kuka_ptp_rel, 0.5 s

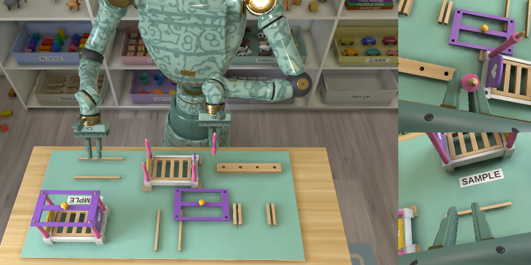R joints 15 30 -15 108 50 -87 -140, 510 -279 149, 57 9 -82, 14 -99 -1, 23. L joints 45 37 -77 125 52 -116 -55, 405 138 158, 55 7 -84, 13 -99 0, 13. Torso joints 382. Base. Camera 1188 224 1273, -59 -11 -80, -15 99 -2

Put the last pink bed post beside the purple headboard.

L: PTP_REL {A1 -0.67, A2 -12.36, A3 -2.68, A4 -10.32, A5 -2.78, A6 -2.15, A7 2.61}
L: GRIP(0.0)
